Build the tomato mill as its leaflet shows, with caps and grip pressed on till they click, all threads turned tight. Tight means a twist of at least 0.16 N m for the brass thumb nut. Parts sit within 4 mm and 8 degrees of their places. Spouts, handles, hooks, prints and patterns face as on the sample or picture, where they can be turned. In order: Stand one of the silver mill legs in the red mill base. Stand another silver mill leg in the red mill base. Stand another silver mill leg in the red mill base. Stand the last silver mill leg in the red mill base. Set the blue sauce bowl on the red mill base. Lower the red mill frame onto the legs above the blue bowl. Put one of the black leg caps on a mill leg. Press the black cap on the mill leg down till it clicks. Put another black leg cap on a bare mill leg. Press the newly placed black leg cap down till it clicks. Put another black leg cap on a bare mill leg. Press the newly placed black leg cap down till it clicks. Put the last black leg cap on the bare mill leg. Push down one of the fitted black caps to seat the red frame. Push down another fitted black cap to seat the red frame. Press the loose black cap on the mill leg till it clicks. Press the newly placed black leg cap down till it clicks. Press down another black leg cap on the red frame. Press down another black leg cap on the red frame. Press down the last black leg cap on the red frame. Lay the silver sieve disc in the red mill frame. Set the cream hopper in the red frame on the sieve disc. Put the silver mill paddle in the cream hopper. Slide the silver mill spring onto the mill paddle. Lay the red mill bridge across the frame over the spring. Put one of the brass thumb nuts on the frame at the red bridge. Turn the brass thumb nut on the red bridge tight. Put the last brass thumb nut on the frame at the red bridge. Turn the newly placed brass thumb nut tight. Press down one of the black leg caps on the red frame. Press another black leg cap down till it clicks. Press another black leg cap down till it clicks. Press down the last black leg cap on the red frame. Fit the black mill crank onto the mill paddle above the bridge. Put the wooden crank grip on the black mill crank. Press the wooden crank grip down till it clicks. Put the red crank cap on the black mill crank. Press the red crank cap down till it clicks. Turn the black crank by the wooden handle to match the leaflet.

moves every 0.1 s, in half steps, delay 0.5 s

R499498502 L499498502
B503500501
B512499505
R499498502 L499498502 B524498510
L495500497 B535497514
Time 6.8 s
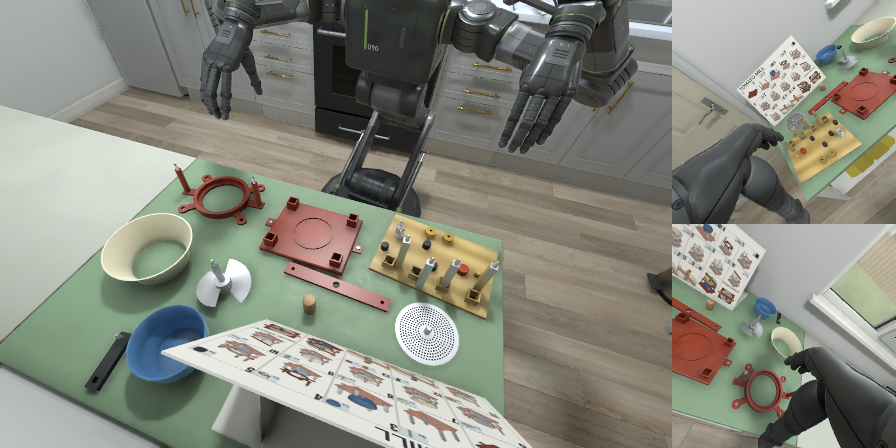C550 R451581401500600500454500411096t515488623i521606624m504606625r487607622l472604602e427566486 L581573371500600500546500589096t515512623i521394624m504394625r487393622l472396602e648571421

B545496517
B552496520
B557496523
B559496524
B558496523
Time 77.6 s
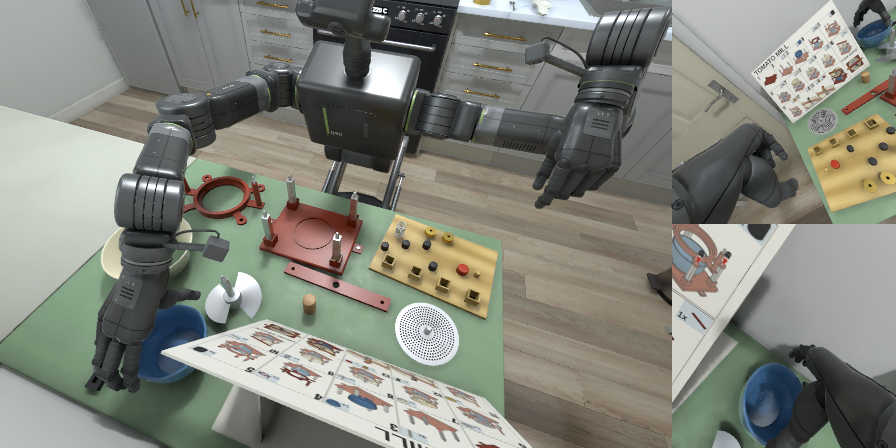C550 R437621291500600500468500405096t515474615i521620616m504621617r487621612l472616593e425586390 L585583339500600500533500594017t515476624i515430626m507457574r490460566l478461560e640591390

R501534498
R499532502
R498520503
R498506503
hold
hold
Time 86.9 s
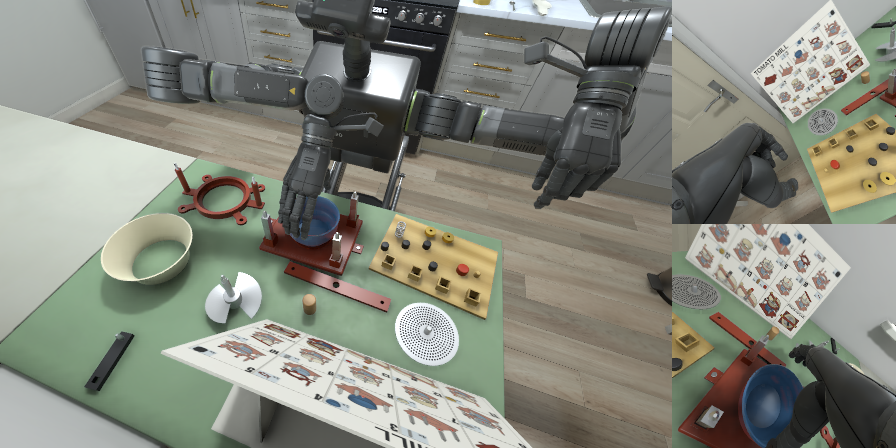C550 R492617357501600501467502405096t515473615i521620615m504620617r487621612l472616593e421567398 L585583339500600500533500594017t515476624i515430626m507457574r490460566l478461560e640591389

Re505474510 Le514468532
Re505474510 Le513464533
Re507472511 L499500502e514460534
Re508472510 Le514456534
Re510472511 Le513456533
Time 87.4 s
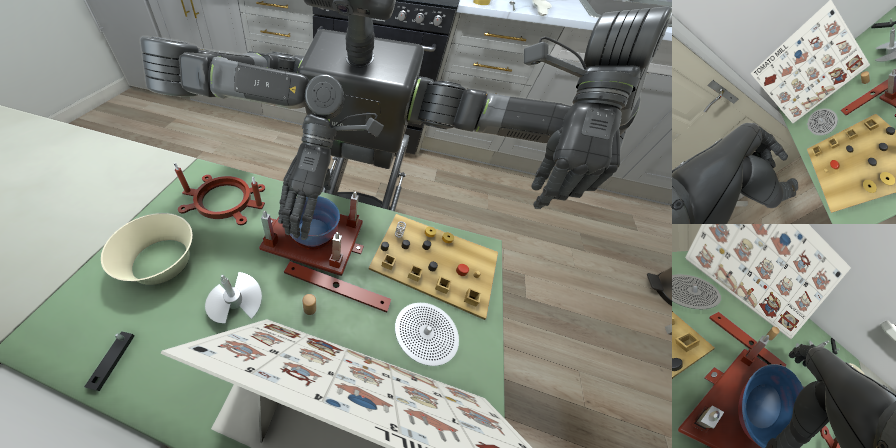C550 R492617357501600501467502405096t515473615i521620615m504620617r487621612l472616593e422564400 L585583339500600500533500594017t515476624i515430626m507457574r490460566l478461560e642586394

Re510472511 Le512456531
Re510472511 Le510456530
Re510474511 Le510454527
Re511474509 Le509454524
Re511474509 Le509454524
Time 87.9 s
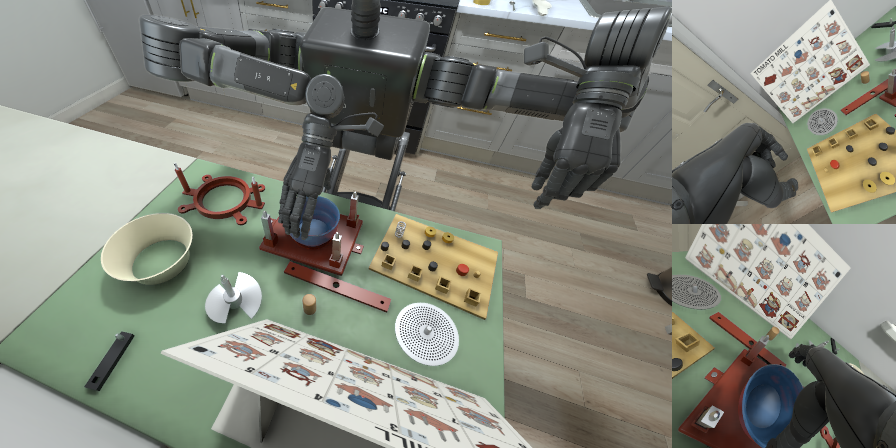C550 R492617357501600501467502405096t515473615i521620615m504620617r487621612l472616593e423557402 L585583339500600500533500594017t515476624i515430626m507457574r490460566l478461560e645577402

Re511474509 Le508454521
Re512476507 L498496503e506454520
R499496502e512476507 Le508454519
Re512476507 Le506454517
Re512474507 L499496502e505454515
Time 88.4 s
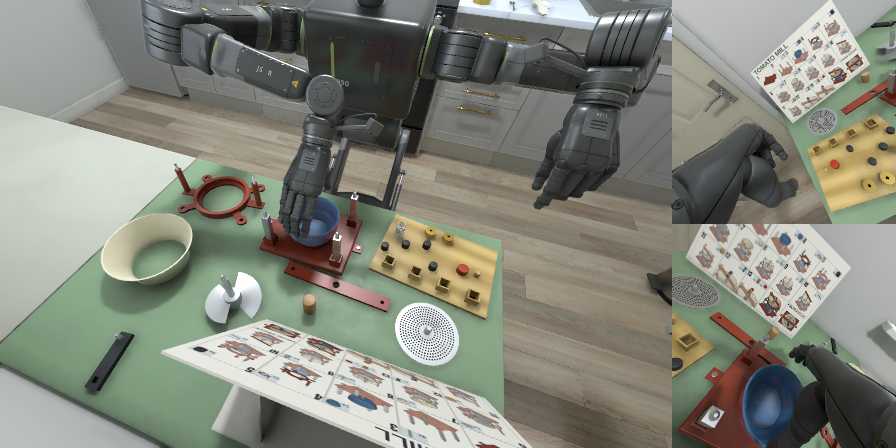C550 R492617357501600501468502405096t515473615i521620615m504620617r487621612l472616593e425550405 L585583339500600500533500594017t515476624i515430626m507457574r490460566l478461560e648566409

Re513476506 Le505454515
Re513478506 Le504458512
R499496502e511482504 Le504464509
Re508486502 Le503472507
Re506490501 L499496502e501478505
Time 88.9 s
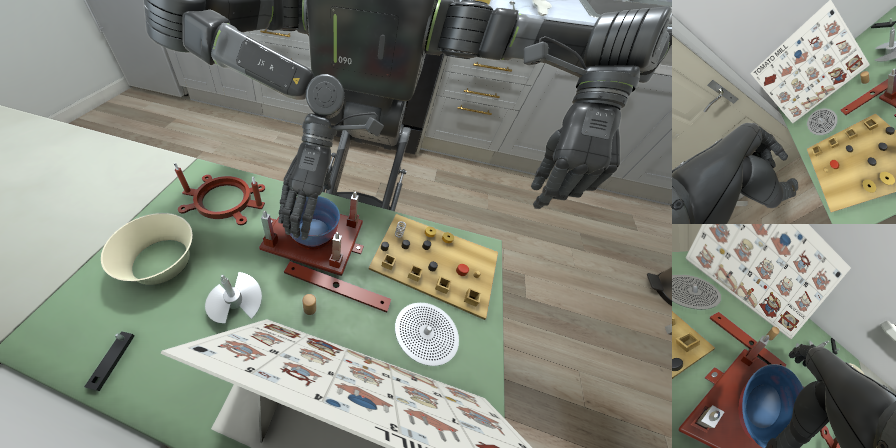C550 R492617357501600501467502405096t515473615i521620615m504620617r487621612l472616593e428544407 L585583339500600500533500594017t515476624i515430626m507457574r490460566l478461560e649555413

Le501484505
L499494502
hold
hold
hold
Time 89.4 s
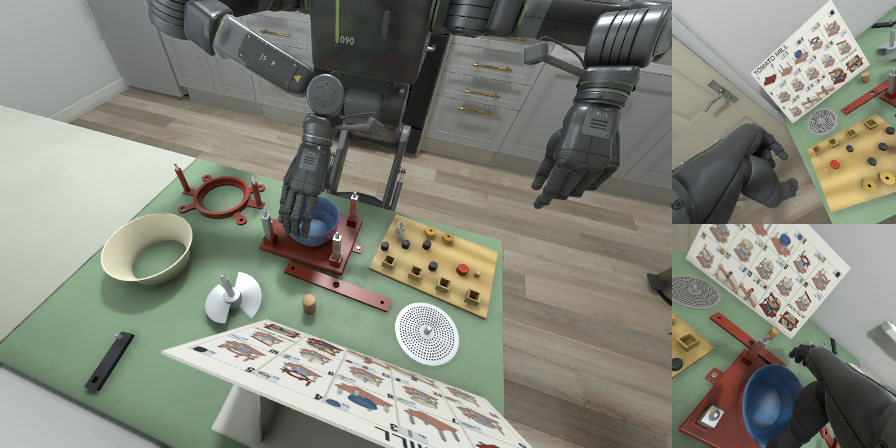C550 R492617357501600501467502405096t515473615i521620615m504620617r487621612l472616593e430539408 L585583339500600500533500594017t515476624i515430626m507457574r490460566l478461560e650546416

hold
hold
R499482502t500497498i500503498m500503497r500503498l499504496
R495466504500498500500t500493494i500507494m500508494r500507495
R473450514l499504495
R447446529500496500500l499504495e447456538
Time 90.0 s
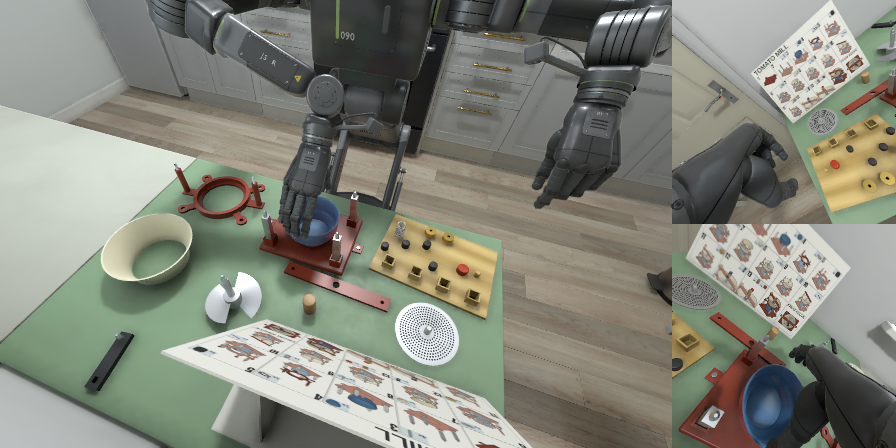C550 R492617357502600501467502405096t515473615i521620615m504620617r487621612l472616593e431538408 L585583339500600500533500594017t515476624i515430626m507457574r490460566l478461560e650543416

R417458541499496502500e425462555 L498496503
R403476549499494502500e415474568
R394494553500494500500l499504496e408492580
R394498553e412492587
R394510553500496500500
R396518552499496502500
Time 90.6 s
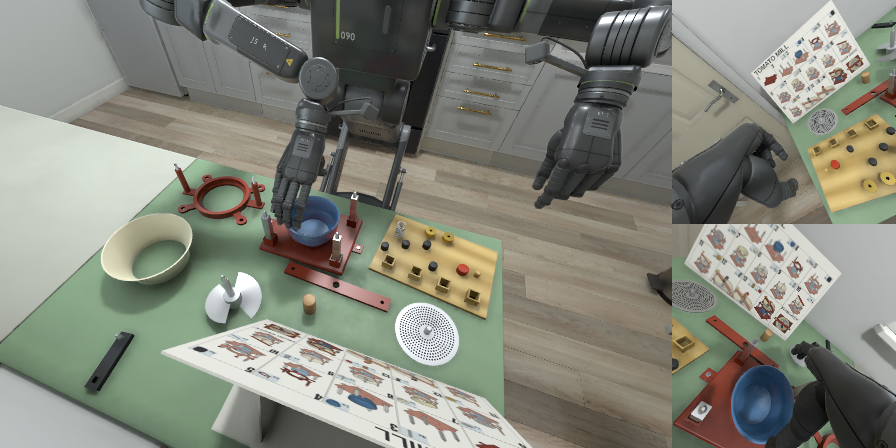C550 R487610360501600501469501405096t515467609i521626610m504627611r487628608l471618591e425533412 L585583339500600500533500594017t515476624i515430626m507457574r490460566l478461560e650543416

R400534550499494502500
R404546547e445528591
R410558544502496501500
R414564542502496501500e460544586
R421568539500496500500e467550583
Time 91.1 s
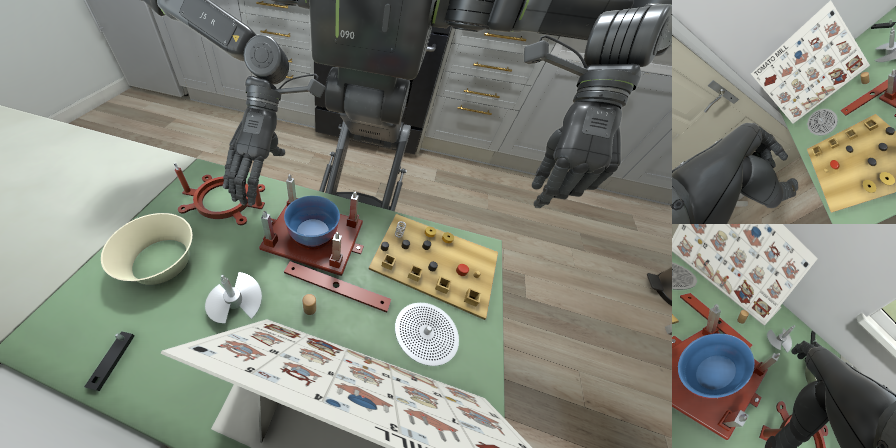C550 R463608371501600500473501404096t515466609i521627609m504628611r487628608l470622587e404530432 L585583339500600500533500594017t515476624i515430626m507457574r490460566l478461560e650543416

R428564534500496500500e476552574
R453552523e487542548
R474542512
R492524505
hold
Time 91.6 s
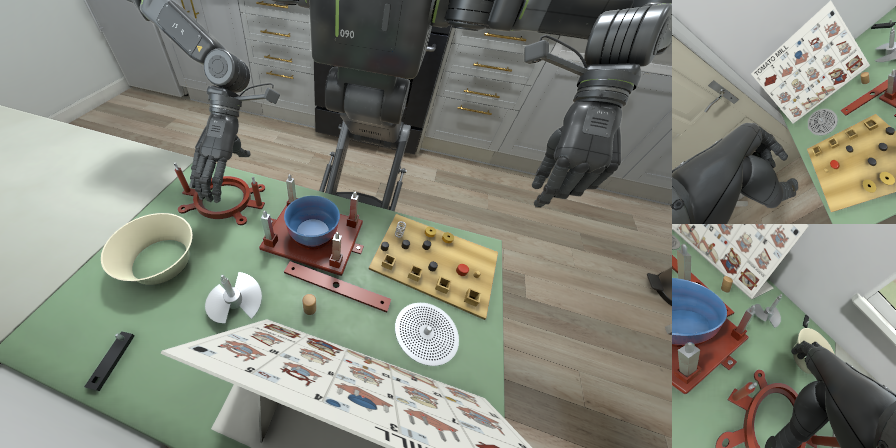C550 R441619382500600500477500403096t515466609i521627609m504628611r487628608l470623586e391537453 L585583339500600500533500594017t515476624i515430626m507457574r490460566l478461560e650543416

hold
R500498500
hold
hold
hold
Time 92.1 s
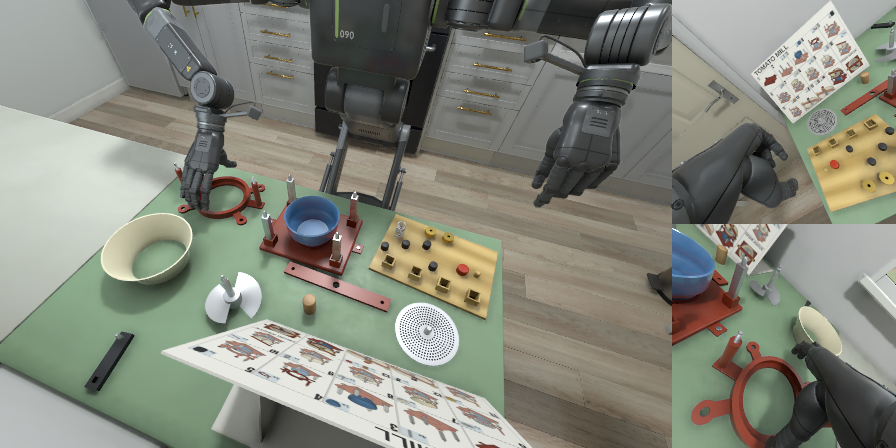C550 R430632388500600501479501402096t515466609i521627609m504628611r487628608l470623586e388547464 L585583340500600500533500594017t515476624i515430626m507457574r490460566l478461560e650543416

R499500497
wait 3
R500508500
R502516501
R502526501497500501500
R502528501
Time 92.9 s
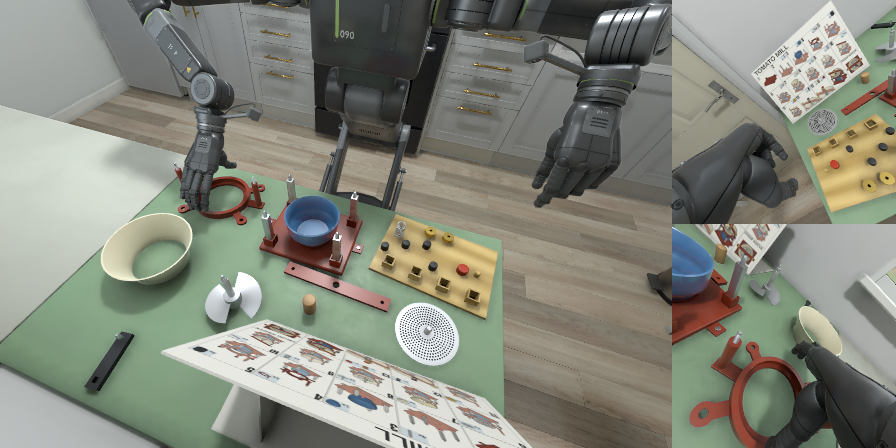C550 R430632387500600500478500402096t515466609i521627609m504628611r487628608l470623586e388547463 L585583339500600500533500594017t515476624i515430626m507457574r490460566l478461560e650543416

R499528502
R499522502
R499514502
hold
hold
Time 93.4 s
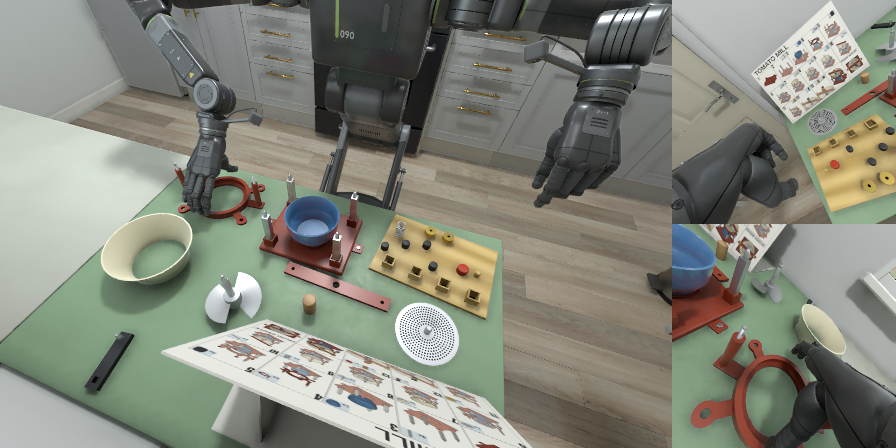C550 R431635387500600500478500402096t515466609i521627609m504628611r487628608l470623586e388548463 L585583339500600500533500594017t515476624i515430626m507457574r490460566l478461560e650543416

hold
Rt500499500i500496504m500494505r500494505l501495505
hold
Ri500495504m500494504r500494505l501495505
Ri500494504m500494504r500494504l500494505
Ri500494505m500494504r500493504l500495504
Rt500505503i500498501m500498500r500496503l500499501
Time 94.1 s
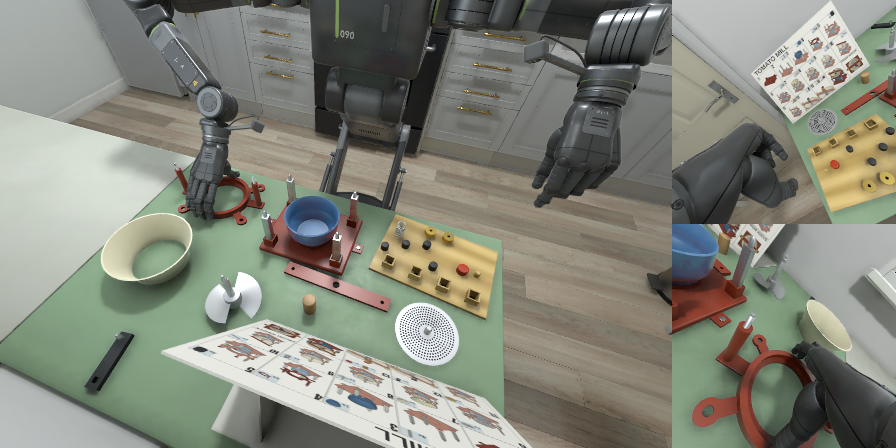C550 R431639387500600499478499402096t515466608i521627609m504628611r487628608l470623586e389551462 L585583340500600500533500594017t515476624i515430626m507457574r490460566l478461560e650543416

Rt500513508i500494502m500498499
Rt500522512i500490503m500496500
Rt500519510m500495501r500497501
Rt499513506i499489505m500492502r501494502l500501499
Rt498511505i499486506m500490503r501492503
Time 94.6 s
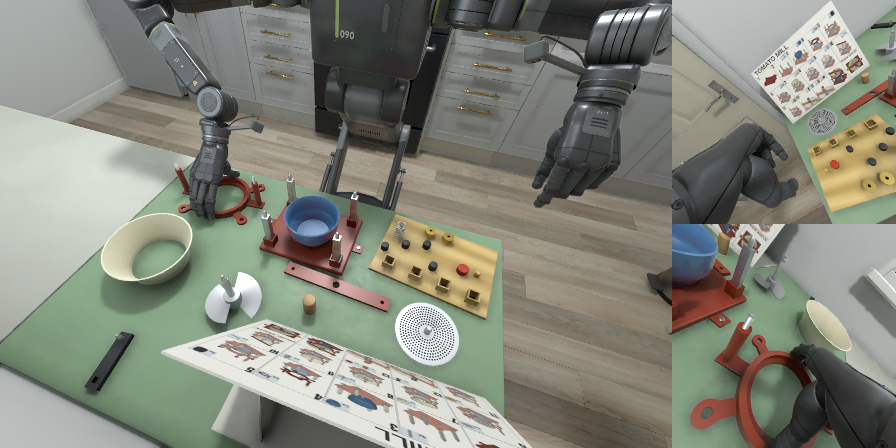C550 R431639387500600499478499402096t515465608i521621615m504620617r487619615l472610598e389551462 L585583339500600500533500594017t515476624i515430626m507457574r490460566l478461560e650543416

Rt497512505r501491503
Ri499485506m501489503
R498498499
R498488499t496513506i499484506m501489503r502492503
R501472498
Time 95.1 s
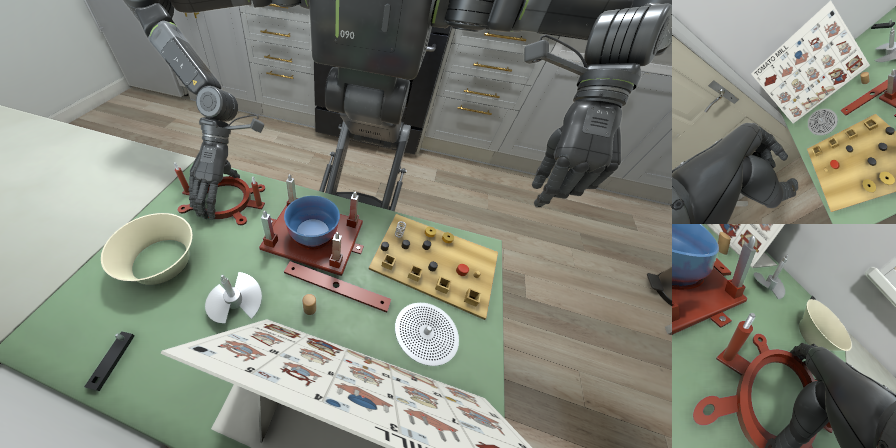C550 R431639387500600500478500402096t517472614i521622614m504622615r487619615l472613596e389551461 L585583340500600500533500594017t515476624i515430626m507457574r490460566l478461560e650543416

R507450497t496512505e497474505
R519432492t496513505i499485506m501489504l499501499 L499498502
R533418485498502499500t502518506i500494504m500496503r499500500l500498502
R548408478500504500500t503517505i500496503m499497502r499501500l500497502
R559406472500504500500t502490497i501511497m499504501r499500502l500491506
R552420475500504500500t500488497i501506500m499502502r500499502l500493505e516462454
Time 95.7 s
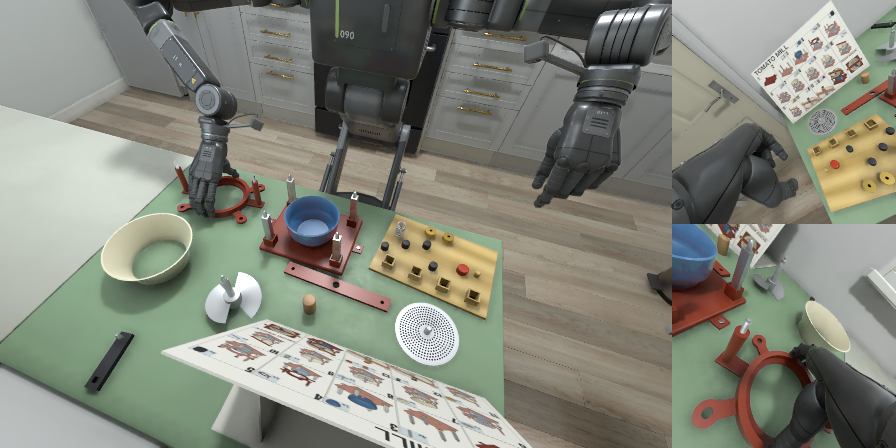C550 R431637387500600500478500402096t516473614i521618615m504619617r487616616l472612597e389550462 L585583339500600500533500594017t515476624i515430626m507457574r490460566l478461560e650543416

R530454485t500491499i501502502r500497502l500495503
Rt500498500i500499502m500497503r500495502l500497502
Rt500504503i500494503m500496503r500495502l500496502
Rt500504502i500493502m500495502r500496501l500495502
R499498502t500505502i500493502m500494501r500496500l500497502
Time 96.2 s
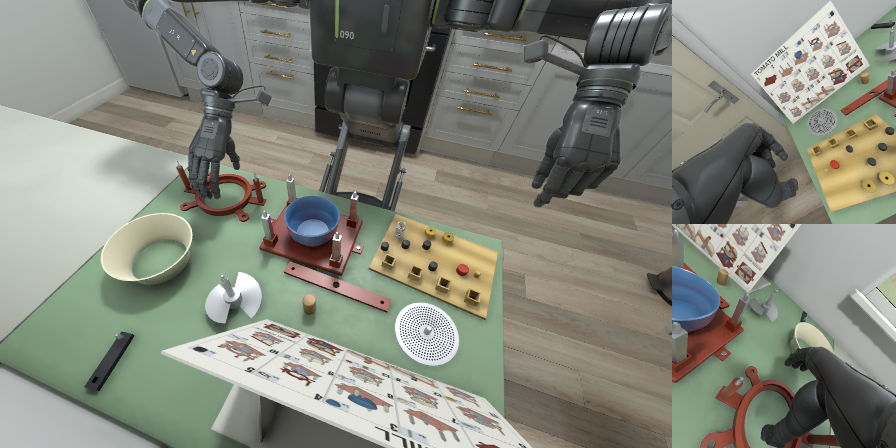C550 R439618383500600499476499403096t515495623i521605622m504609621r488612618l472608600e390542457 L585583340500600500533500594017t515476624i515430626m507457574r490460566l478461560e650543416

Rt500505502i500497501m500494500r500495500
Rt500504501i500495500m500495500r500495500l500502499
Ri500494500m500494500r500494500l500499500
Rt500505501i500495500m500494501r500494500
Rt500507501i500496500m500494501r500494500l500504498
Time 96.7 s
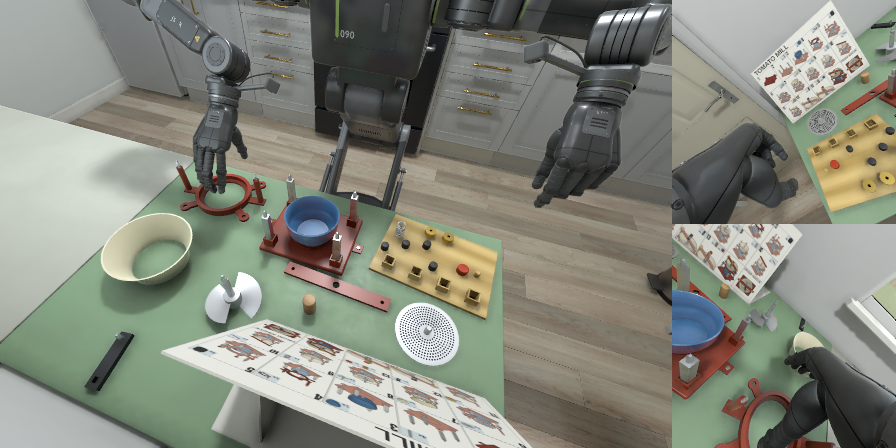C550 R443612381500600499475500403096t515486622i521605624m504608625r488606622l473598606e391539454 L585583340500600500533500594017t515476624i515430626m507457574r490460566l478461560e650543416

Ri500495500m500495500r500494500l500501500
Rt500505500m500496500r500494500l500496502
Rt500503500i500495500m500496500r500494500l500503499
Rt500503500i500495500m500495500r500494500l500504498
Rt500504500i500495500m500495500r500494500l500501500
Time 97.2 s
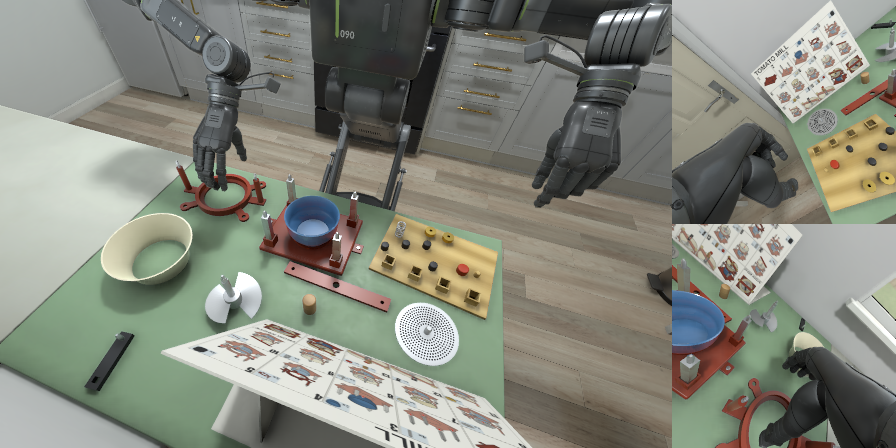C550 R443612381500600499475500403090t515492624i521596625m504599625r488597621l472596606e391539454 L585583340500600500533500594017t515476624i515430626m507457574r490460566l478461560e650543416

Ri500495500m500495500r500495500l500496502
Rt500503500i500495500m500495500r500495500l500496502
Rt500503500i500495500m500495500r500495500l500497502
Rt500503500i500495500m500495500r500495500l500496502
Rt500503500i500495500m500495500r500495500
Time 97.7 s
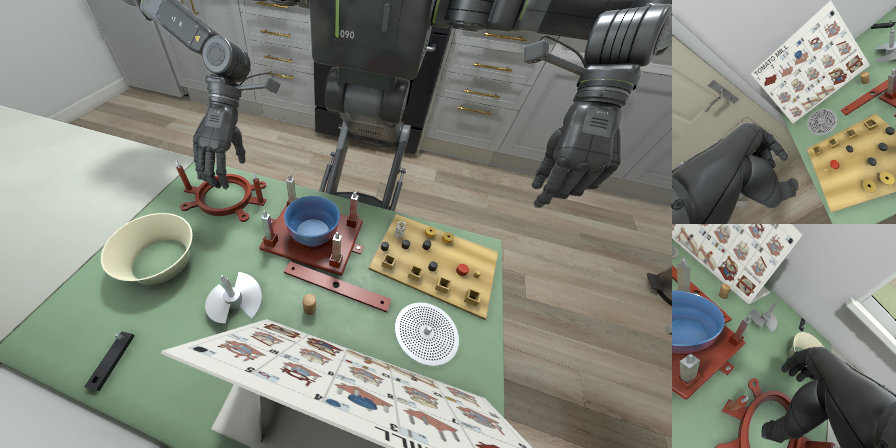C550 R443612381500600499475500403076t515500625i521589625m504591626r488588621l472600605e391539454 L585583339500600500533500594017t515476624i515430626m507457574r490460566l478461560e650543416

Rt500503500i500495500m500495500r500495500l500497501
Rt500504500i500495500m500495500r500495500l500492501
Ri500495500m500495500r500495500
Rt500504500i500495500m500495500r500495500l500493501
Rt500504500i500495500m500495500r500496500l500494500
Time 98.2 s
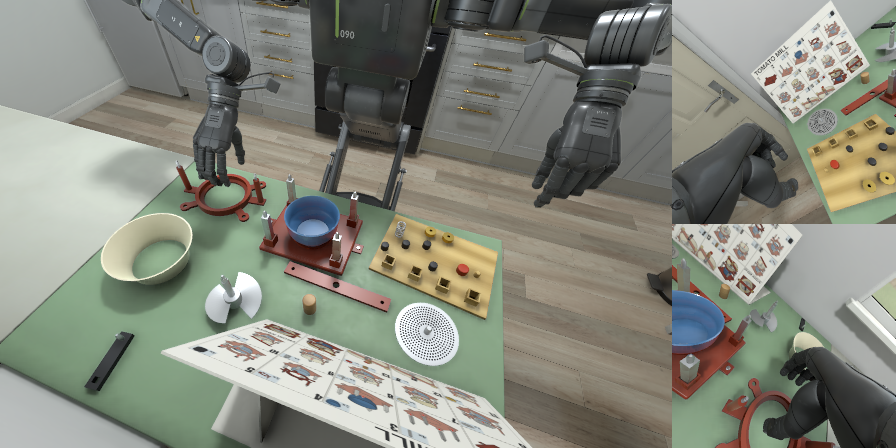C550 R443612381500600499475500403063t515505625i521582625m504584626r488580621l472594607e391539454 L585583339500600500533500594017t515476624i515430626m507457574r490460566l478461560e650543416

Rt500504500i500495500m500494500r500496500l500494500
Rt500505500i500495500m500494500r500496500
Rt500505500i500495500m500494500r500496500l500495500
Rt500506500i500495500m500494500r500496500l500494500
Rt500506500i500495500m500494500r500496500l500494500
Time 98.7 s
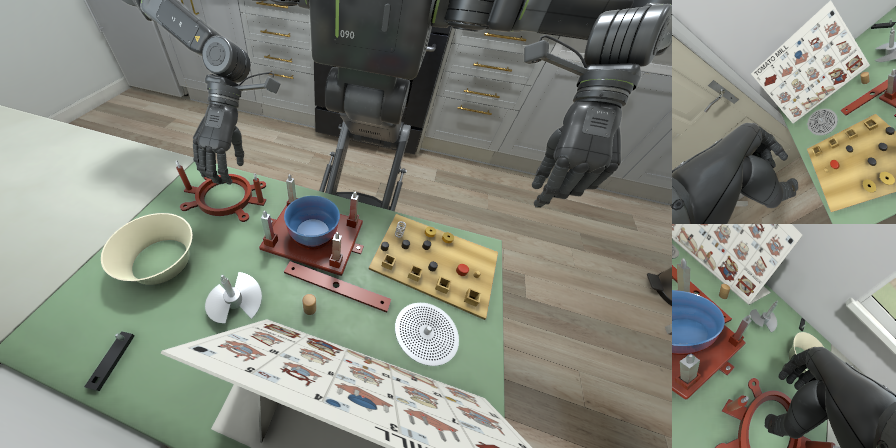C550 R443612381500600499475500403051t515509625i521574625m504576626r488573621l472585609e391539454 L585583339500600500533500594017t515476624i515430626m507457574r490460566l478461560e650543416

Rt500506500i500495500m500494500r500496500l500495500
Rt500506500i500495500m500494500r500496500l500495500
Rt500506500i500495500m500494500r500496500l500495500
Rt500506500i500494500m500494500r500496500l500495500
Rt500507500i500494500m500494500r500496500l500495500
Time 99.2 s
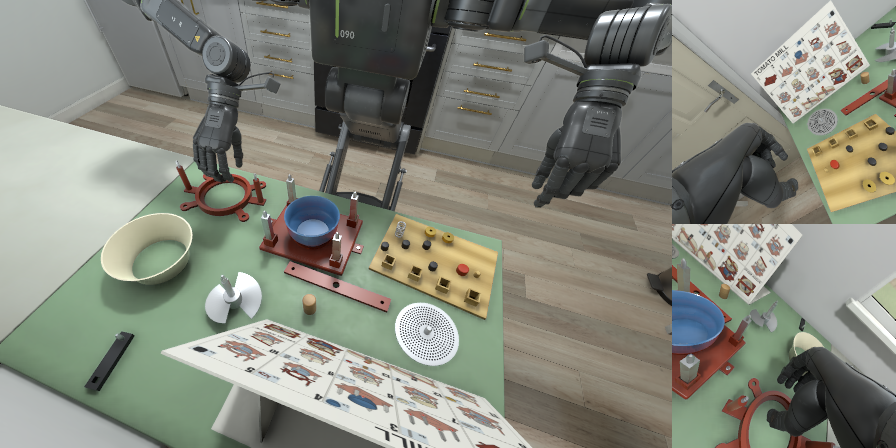C550 R443612381500600499475500403036t515516625i521566625m504567626r488567621l472576609e391539454 L585583339500600500533500594017t515476624i515430626m507457574r490460566l478461560e650543416

Rt500507500i500494500m500494500r500496500l500495500
Rt500507500i500494500m500494500r500496500l501495500
Rt500506500i500495500r500496500l501495500
Rt499506499r500496500l500495500
R495504504t499500500i500512501m500510500r500506500l500502500
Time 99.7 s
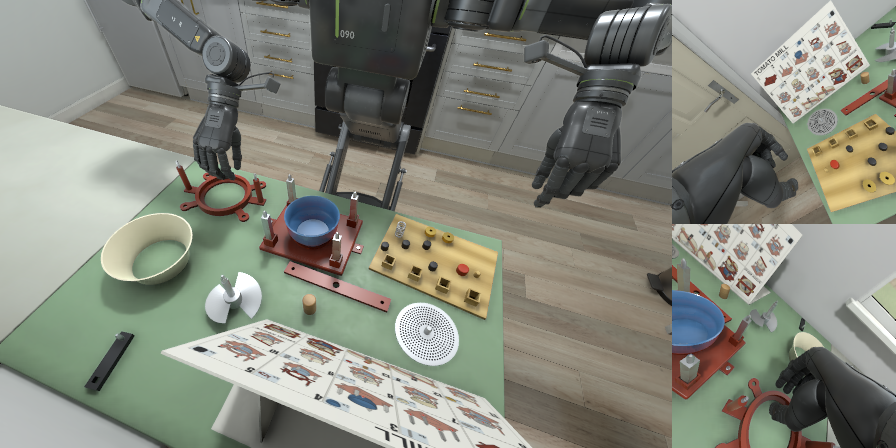C550 R443612381500600499475500403018t515525625i521559626m504558626r488561621l472568609e391539454 L585583339500600500533500594017t515476624i515430626m507457574r490460566l478461560e650543416

R488514509500498500500t500492500i500515501m500515500r500509500l500509500
R475530518t500486500i500518500m500520500r500514500l500513500
R460548527500496500500t500483500i500519499m500518500r500515500l500513501
R450562533500494500500t500482500i500519499m500516500r500518500l500518500
R445572537500492500500t500481500i500520499m500518500r500521500l500518499
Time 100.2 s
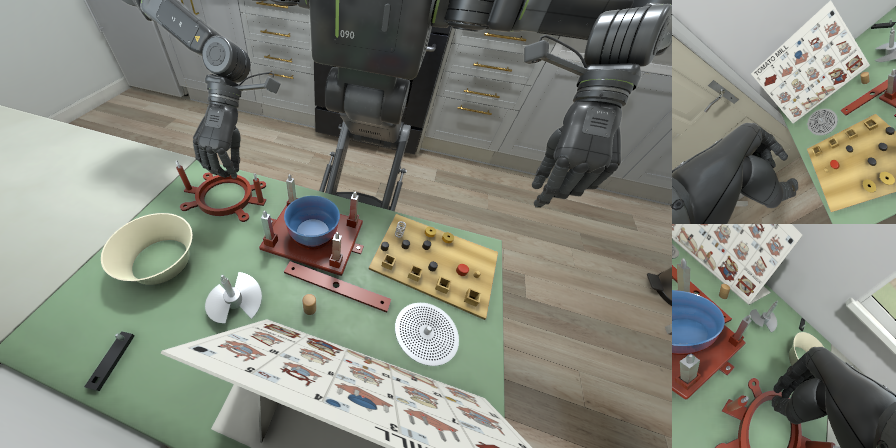C550 R443612381500600499475500403001t515534625i521551626m504551626r488555621l473560609e391539454 L585583339500600500533500594017t515476624i515430626m507457574r490460566l478461560e650543416

R456566530500494500500t500481499i500518499m500520499r500518501l500518497
R472556520t500481499i500518499m500520499r500518500l500515495e496516519
R489534507t500482499i500514500m500519500r500520500l500514494
R496516502t500482496i500517496m500518497r500521496l501511494
R500504500t500483493i500517492m500518493r500515495l500514492
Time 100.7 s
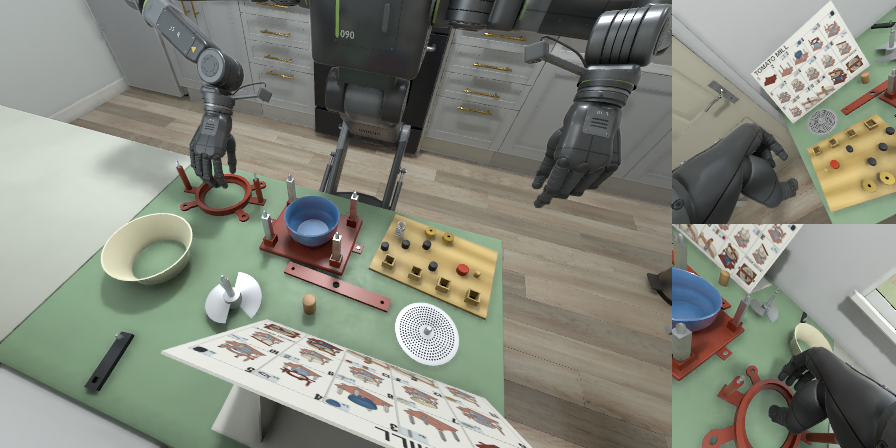C550 R437621386500600500478500402043t515518625i521576626m504575626r488574622l472577610e389543461 L585583339500600500533500594017t515476624i515430626m507457574r490460566l478461560e650543416

Rt501484491i500516491m500514492r500518489l500514490
Rt500484489i500518487m500517488r500518488l498516487
Rt499488491i500513490r500514490
hold
R500502500t500497497l499504495
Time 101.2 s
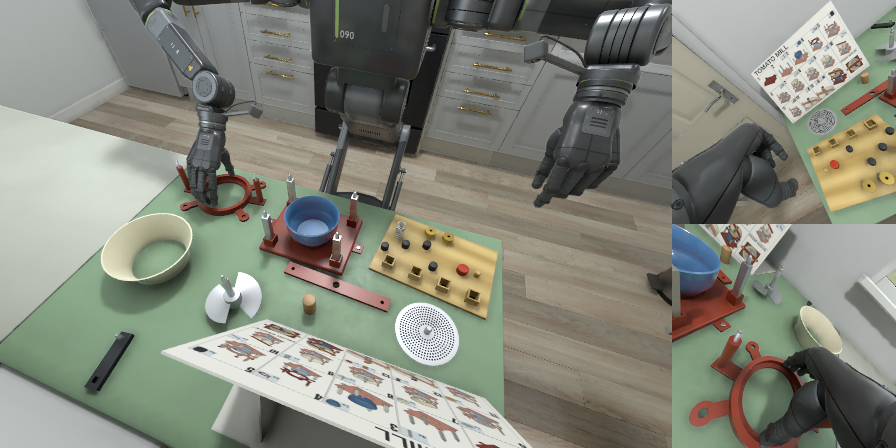C550 R430632390500600500480500402096t515489623i521604625m504605625r488605622l472602604e388547466 L585583340500600500533500594017t515476624i515430626m507457574r490460566l478461560e650543416

R500510500501498498500
R500520500
R500528500
R500528500
R500526500
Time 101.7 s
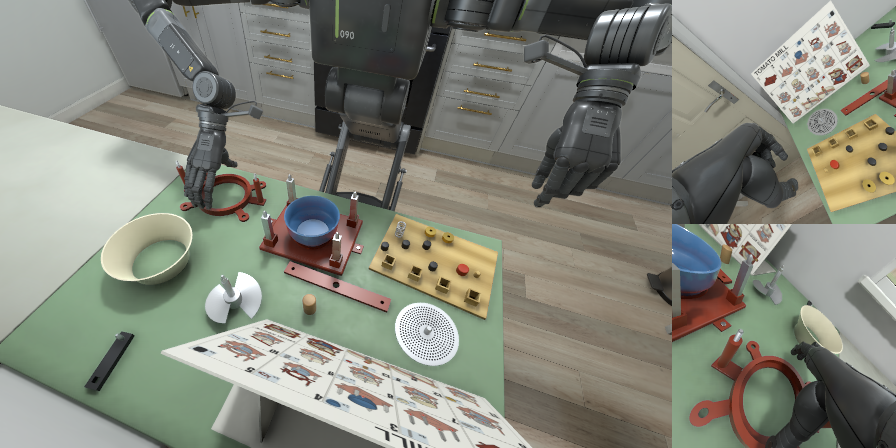C550 R431632390500600500480500402096t514468610i521626610m504627611r488627608l471620589e388547466 L585583340500600500533500594017t515476624i515430626m507457574r490460566l478461560e650543416

R500516500
R500508500
hold
hold
Ri500497502m500497502r500498502l501496504
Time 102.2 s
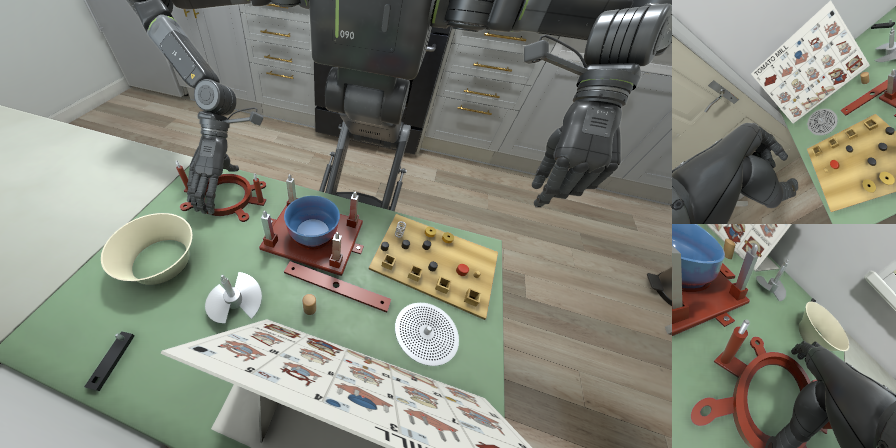C550 R431637390501600500481500402096t515467609i521627610m504627611r488628607l471620589e388549464 L585583340500600500533500594017t515476624i515430626m507457574r490460566l478461560e650543416

Ri500495504m500495504r500496504l501494506
Ri500495504r500495504
Ri500496504m500496504r500495504l500495504
Ri499500500m500496504r500495504l500495504
Ri500500499m500495504r500495504l500495504
Rt500504503i500495503m500498500r500494504l500501499
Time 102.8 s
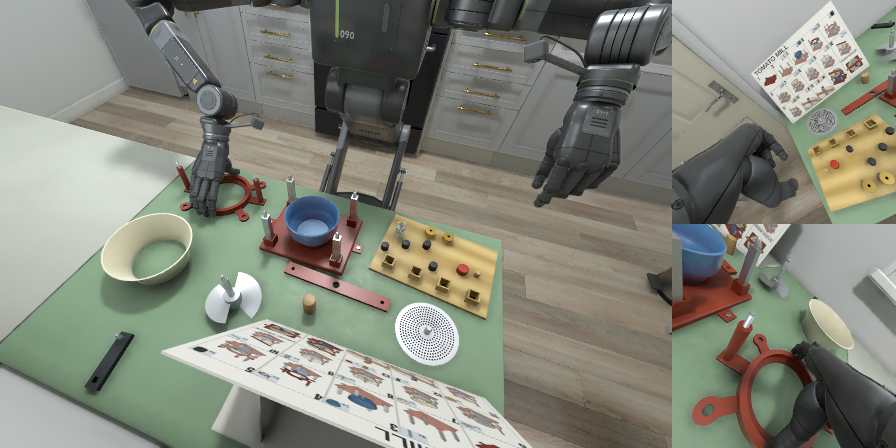C550 R431639390501600500481500402096t515466609i521626610m504627611r488627607l471620590e388551464 L585583340500600500533500594017t515476624i515430626m507457574r490460566l478461560e650543416

Rt500514509i500488506m500496500
Rt501525513i500483508m500492501r500495502
Rt501528513i499482507m500491502r500495502
Rt501523511i499484507l499502498
Rt500522510m501490503l499502499
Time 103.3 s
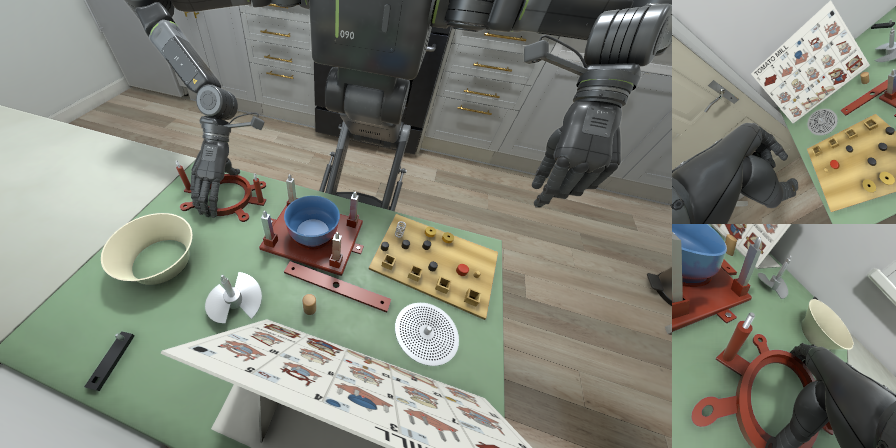C550 R431639390501600500481500402096t515466608i521623613m504621617r488620614l472610598e388551464 L585583340500600500533500594017t515476624i515430626m507457574r490460566l478461560e650543416

Rt499522509i499482507r501494502
Rt499522509i499481507m501488503
hold
Rt498523509i499479508m501487504r502493503
R497498501
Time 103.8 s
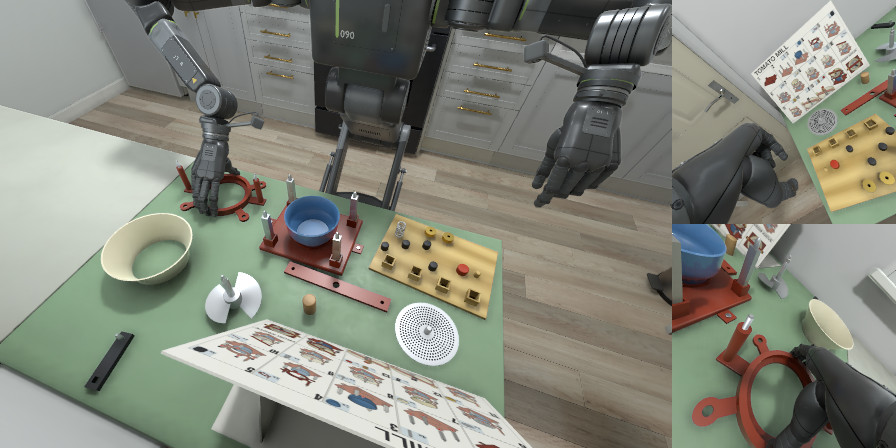C550 R431639390501600501481501402096t516471613i521621615m503620616r487618615l473610598e388550463 L585583340500600500533500594017t515476624i515430626m507457574r490460566l478461560e650543416

R497486501
R497476501t497523509r502492503
R497468501
R498476503t501532509i499482506m500490503r500497501l500496503
Rt503521504i500490504m500495503l500495503
Rt502519502i500487506m500490506l500492506
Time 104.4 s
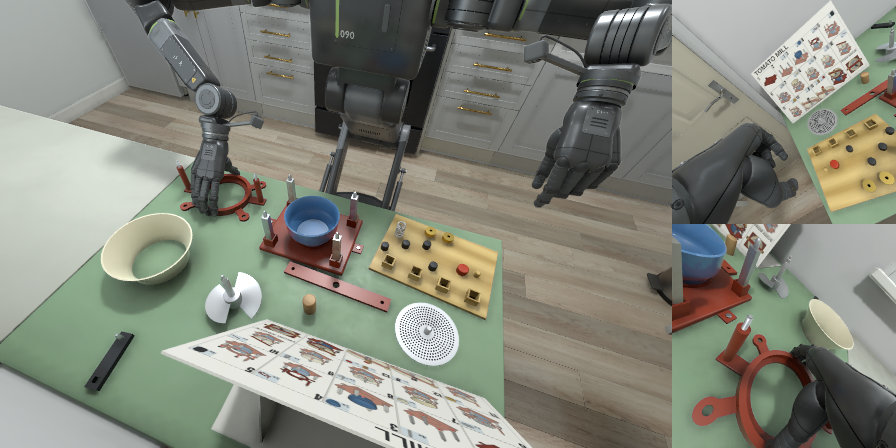C550 R431638390501600502481502402096t516472614i521620615m504620617r487617616l472612597e388550464 L585583340500600500533500594017t515476624i515430626m507457574r490460566l478461560e650543416

Rt500476493i501507500m500503502r499504499
Rt499476495i501497499m500504501r499499502
Rt499481497i501503498m500501500
Rt500495500i500501499r500496503
Rt500501501i500498499m500497501r500495502
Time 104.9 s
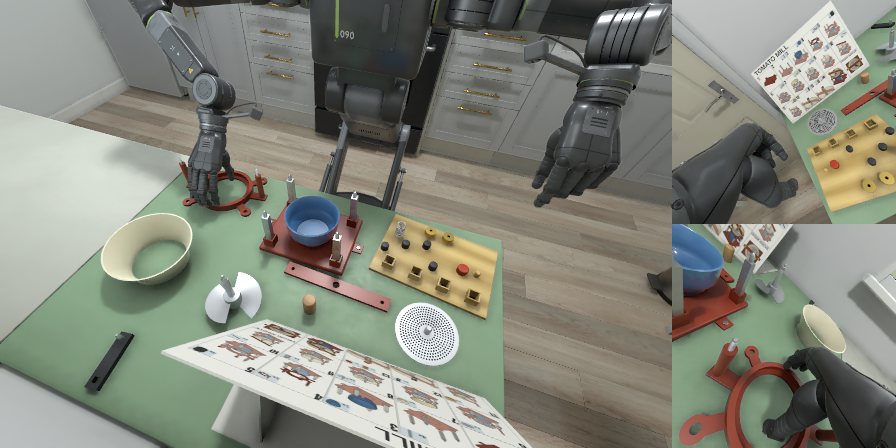C550 R431633390501600500481501402080t516506625i520596625m504606622r488610618l472607600e388548466 L585583340500600500533500594017t515476624i515430626m507457574r490460566l478461560e650543416

R500498500t500503502m500495501r500495501
Rt500505502i500496500m500494501r500495501
Ri500495500m500495500r500495500
Rt500503501i500494500m500496500r500494500l500501499
Rt500503501i500495500m500501500r500495500l500503498
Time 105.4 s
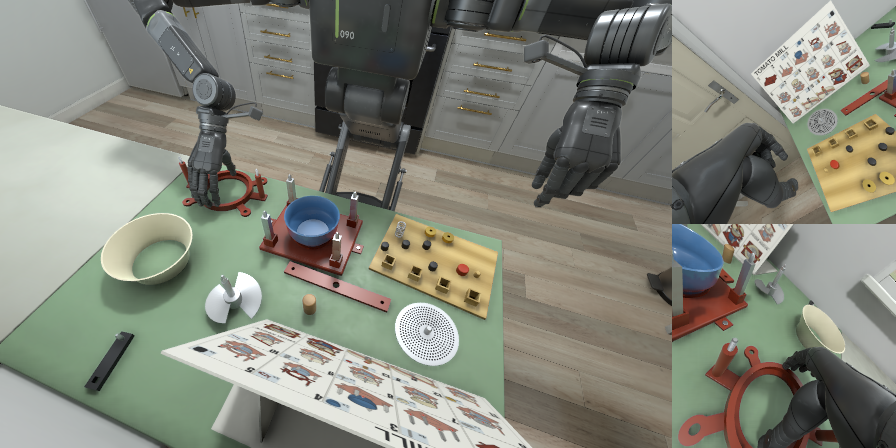C550 R431633390501600500481500402096t515486622i521598626m504604625r487609620l472603603e388548466 L585583340500600500533500594017t515476624i515430626m507457574r490460566l478461560e650543416

Rt500506501i500495500r500494500
Ri500495500r500494500l500503498
Rt500504500i500495500r500494500
Rt500503500i500495500r500494500
Rt500503500i500495500r500494500
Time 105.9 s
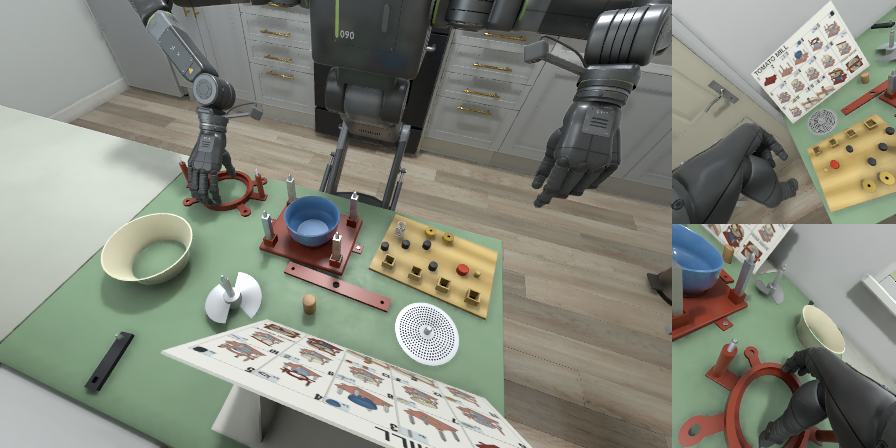C550 R431633390501600500481500402088t515491624i521589625m504599625r487601621l472603603e388548466 L585583340500600500533500594017t515476624i515430626m507457574r490460566l478461560e650543416

Rt500503500i500495500r500494500
Rt500503500i500495500r500494500
Rt500503500i500495500r500495500
Rt500503500i500495500r500495500
Ri500495500r500495500
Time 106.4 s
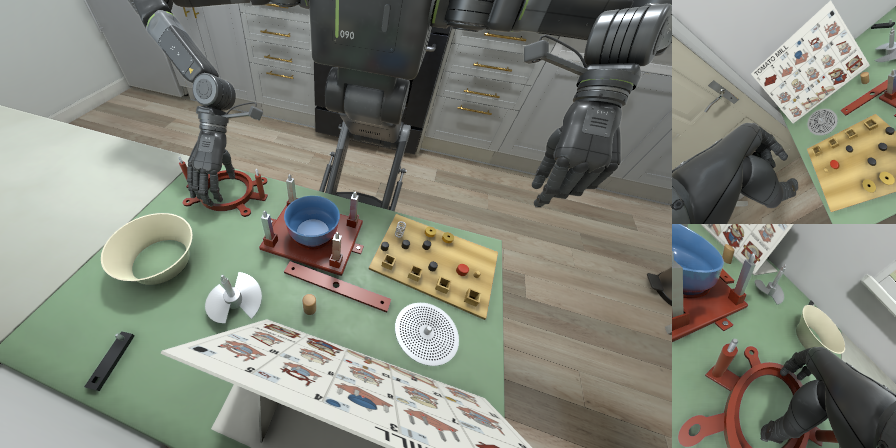C550 R431633390501600500481500402078t515498625i521582625m504600626r487592621l471606600e388548466 L585583340500600500533500594017t515476624i515430626m507457574r490460566l478461560e650543416

Rt500503500i500495500r500495500
Ri500495500r500495500
Rt500502500i500495500r500495500
Rt500503500i500495500r500495500
Ri500495500r500495500
